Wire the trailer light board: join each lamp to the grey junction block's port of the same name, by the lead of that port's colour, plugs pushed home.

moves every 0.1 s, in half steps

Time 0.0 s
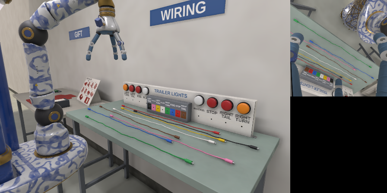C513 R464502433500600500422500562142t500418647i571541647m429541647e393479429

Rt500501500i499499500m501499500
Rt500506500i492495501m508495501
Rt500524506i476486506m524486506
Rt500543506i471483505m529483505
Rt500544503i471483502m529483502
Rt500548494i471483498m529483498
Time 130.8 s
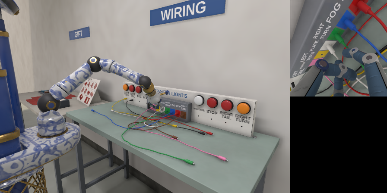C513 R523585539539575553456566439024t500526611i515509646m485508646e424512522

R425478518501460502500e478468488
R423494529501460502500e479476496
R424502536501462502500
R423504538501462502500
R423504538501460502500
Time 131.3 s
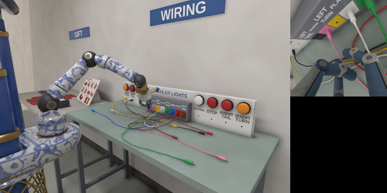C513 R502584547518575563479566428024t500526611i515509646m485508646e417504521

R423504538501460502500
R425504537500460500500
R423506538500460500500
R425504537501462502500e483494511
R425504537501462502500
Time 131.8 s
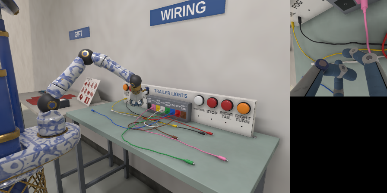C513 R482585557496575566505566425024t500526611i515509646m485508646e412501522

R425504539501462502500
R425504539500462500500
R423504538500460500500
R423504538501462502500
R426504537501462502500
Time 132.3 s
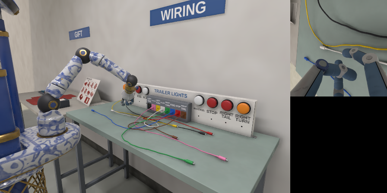C513 R461586567473574561530567432024t500526611i515509646m485508646e407499524

R427506539500462500500
R429512538500462500500e484506524
R435526537501464502500
R447538535501468502500
R467544524500478500500
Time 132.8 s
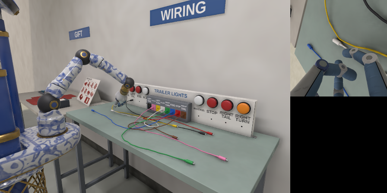C513 R444592576455574550550567445024t500526611i515509646m485508646e404501530

R480540515500486500500
R494524507
R499508503
hold
hold
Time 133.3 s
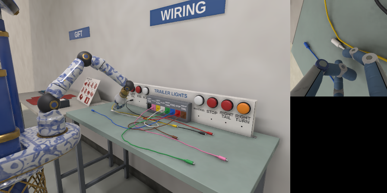C513 R442597578453574548552567447024t500526611i515509646m485508646e406504533

R482498514500496500500
R462498529500492500500
R445498540500490500500
R439498547500488500500
R443504550500490500500
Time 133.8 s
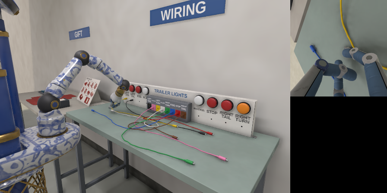C513 R430597587450574544556567451024t500526611i515509646m485508646e401502535

R454514547500494500500
R473526535e491516525
R489532522
R497528510500500500500
R501522502
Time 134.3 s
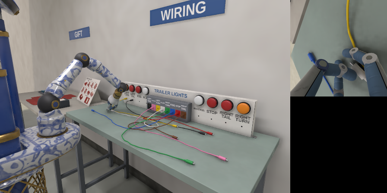C513 R425603593449574543557567452024t500526611i515509646m485508646e399506540

R508512492
R518504486
R523500482t500500501m500501501
R521500483i500503501m499502502
R521500483m499503502
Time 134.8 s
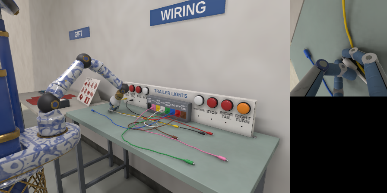C513 R430604590449574543557567452023t500526611i515508646m485507647e402507539

R521502483i501504502m498505502
R521502483i501505502
R521502483m498507501
R521502483
R519504483
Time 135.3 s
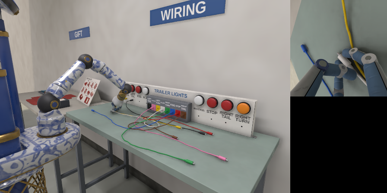C513 R435604585449574543557567452024t500526612i515509647m485509647e405508538

R513508488
R507510495
R502510499
Ri501503500m500502501
Ri502506500m500504502
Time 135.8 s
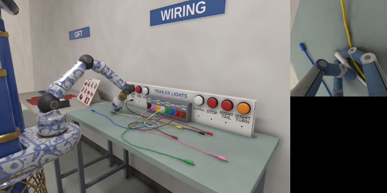C513 R436605584449574543557567452022t500526611i514506646m485506646e406509538

Ri502508500m500506502
Ri503511501m500509503
Ri503513502m499512503
Ri503514503m499515503
hold
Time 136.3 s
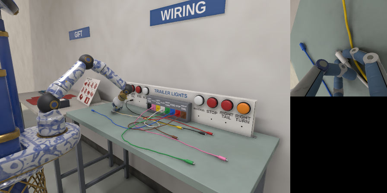C513 R436604584449574543557567452023t500526612i515509645m486507647e406509538

hold
R500504500i500499502m499502500
R507502495i500498503m498503500
R517502484i500497504m497503500
R521504478m496503500
R514506486i500502502
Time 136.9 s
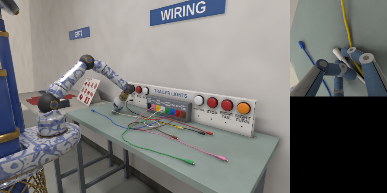C513 R439604582449574543557567452023t500526612i515504649m485508646e408509537

R503508497i500507499m497504502
R500508500
Ri501507498m501502502
R498506501i502510498m502504504
Ri503513498m502507504
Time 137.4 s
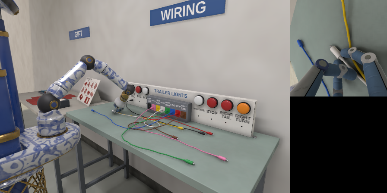C513 R439605581449574543557567452022t500526612i514506645m486505645e409509537

Ri503516500m501511505
Ri503516503m498514505
Ri502513505m495517503
hold
Ri500496503m496503498
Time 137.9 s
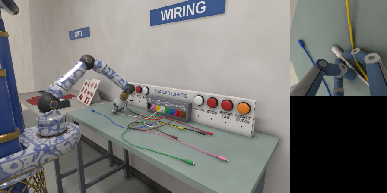C513 R439604581449574543557567452023t500526611i514511645m487508647e408509537

Ri500493504m494503498
Ri500491503m493504497
Ri501496504m492506500
Ri503504503m492508503
Ri504512501m495509506
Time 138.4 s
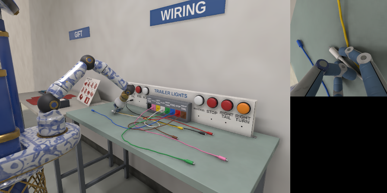C513 R439605581449574543557567452022t500526612i514501648m484507643e408509537

hold
Ri484497491m515493498
Ri473491484m522489487
Ri474492483
Ri475492481m517492488
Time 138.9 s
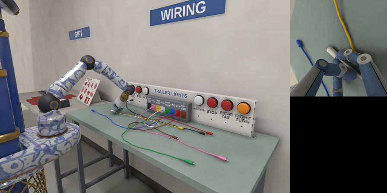C513 R439606581449574543557567452012t500526612i506499642m490501643e408510537

Ri474496480
Ri473499480m518496489
Ri472503479
Rt500500499i472503478
Rm521496488
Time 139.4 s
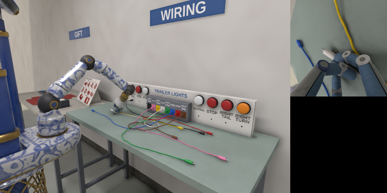C513 R439605581449574543557567452012t500526611i501499640m486501643e408509537

hold
hold
hold
Ri507506503m493504499
Ri519511507m489507499
Rm488507498
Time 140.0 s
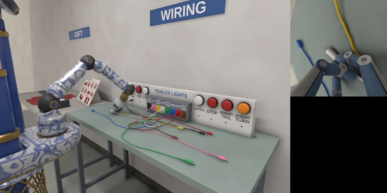C513 R439605581449574543557567452018t500526611i505504641m482504642e408509537

Ri522510506m492505500
Ri520512505m501500501
Ri518514505m507497502
Ri513515506m510496503
Ri505516506m506497501
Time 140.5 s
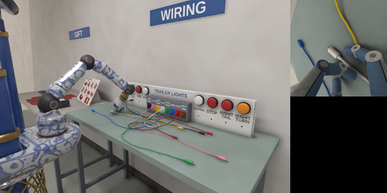C513 R439605581449574543557567452030t500526611i521507645m480506644e408509537

Ri497516505m502499500
Ri491516503
Ri488517502
Ri486518500
Ri488518499
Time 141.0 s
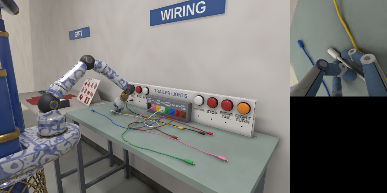C513 R439604581449574544557567453022t500526611i509508646m482505644e408509537

R497504499i496518500
R497500497i507517501
R494500496i514511501
R491502495i518502501
R494508496i525496503
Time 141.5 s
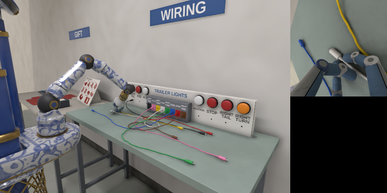C513 R438604581449574543557567452025t500526611i510514642m482505644e407508536

R497512499i529491504
Ri523489504
Ri506492504
Ri486499503
Ri484500502m499501500
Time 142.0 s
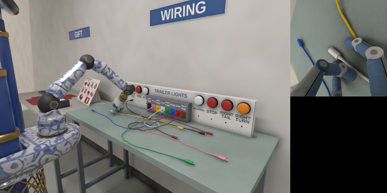C513 R438605581449574543557567452035t500526611i533499648m482504644e408509537

R500500500
R500492500i496501501m499502500
R500484500500498500500
R497486499500492500500i499500501m501501501
R497494499500484500500m503502502
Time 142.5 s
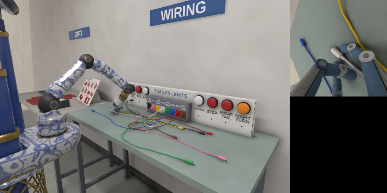C513 R438603581448574542558567453029t500526611i522500649m481506644e407508536

R497500499500482500500e505516513
R497504499500482500500m503502502
R497508499500488500500
R499512498
R502510499
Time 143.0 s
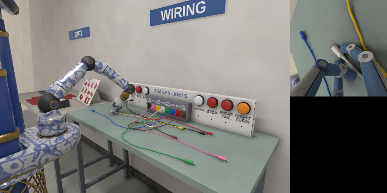C513 R437604580443574535563567461026t500526611i521500650m485507646e409511538

Rm501502501
Rm500506502
Ri498500500m500510502
R499500503i496499500m500513502
R499490503m499516502
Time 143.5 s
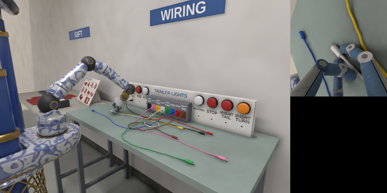C513 R437605580443574535563567461024t500526611i519500650m486506646e409511538

R501482502m499518502
R500482500500498500500m497515502
R500488500m495505502
R500494500500498500500m494492501
Rm496480499
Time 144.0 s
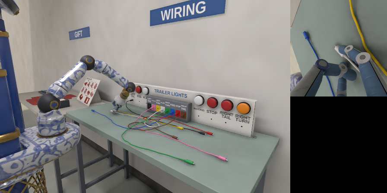C513 R437601580443574534563567461030t500526611i517499650m482520648e408510538

Rm501487498
Rm504495498
Ri502506500
Ri499509498m503502500
hold
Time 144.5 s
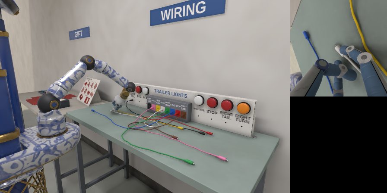C513 R437601580443574534564567462024t500526611i517503649m484508647e408510538

Ri498505498
hold
hold
hold
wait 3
R500508500500502500500
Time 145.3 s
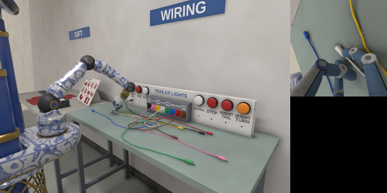C513 R437601580443574534564567461024t500526611i515508647m485509647e408510538

R500518500
R499520498500502500500
R500516500
R500508500
R499506503i500504500m499503501
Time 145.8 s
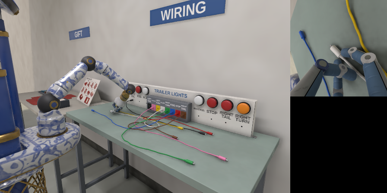C513 R437605580443574535563567461022t500526611i515505646m486506646e409511538

Ri501507500m498506501
Ri501510501m498509502
Ri490501499m509501500
Ri479494492m521494492
hold
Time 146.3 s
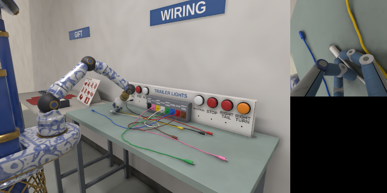C513 R437605580443574535563567461014t500526611i509505645m491504645e409511538

Ri487497495m514498494
Ri487500495m514501495
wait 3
Rm513501494
hold
hold
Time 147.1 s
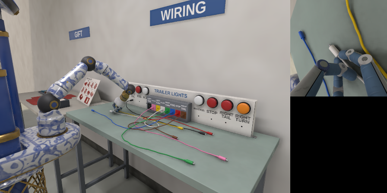C513 R437605580443574535563567461014t500526611i509504645m491503646e409511538

Ri484492487m515493488
Ri483491487m516493488
Ri484492487
Ri485498491m515499492
Rm515501493
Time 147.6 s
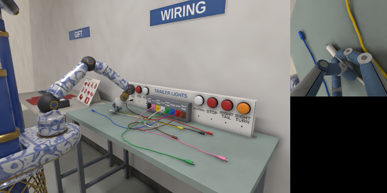C513 R437605580443574535563567461013t500526611i508499642m491498643e409511538

hold
hold
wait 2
R501480497500504500500
R503460497500512500500
R504450494500522500500
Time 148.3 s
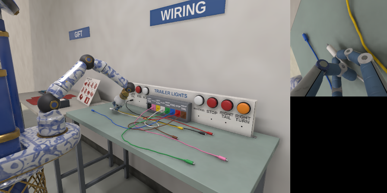C513 R437600580445574538561567457013t500526611i509500643m491499643e408509537

R506452493500532500500
R508454494500536500500
R514454497500538500500
R523460497498538501500
R530466499498536501500e476476484
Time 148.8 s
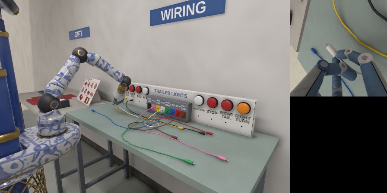C513 R442589579461575554543566439013t500526611i509500643m491499643e400498529

R537476500498536501500
R540484503500536500500
R545494503499538498500
R545498503497538499500
R545500503498538501500
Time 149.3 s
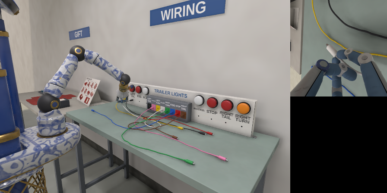C513 R454586580481576563520565427013t500526611i509500643m491499643e398495527

R545500505500538500500
R545502505499538498500
R545502505499538498500
R545500503499538498500
R545500505500538500500
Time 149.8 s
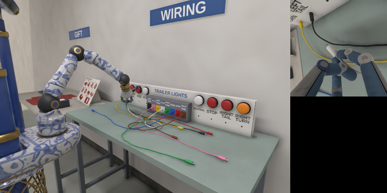C513 R467586582504576565494565424013t500526611i509499643m491499643e397495527

R545500505500538500500e491506515
R545502505497538499500
R542504509497538499500
R543508510499538498500
R542512513499538498500
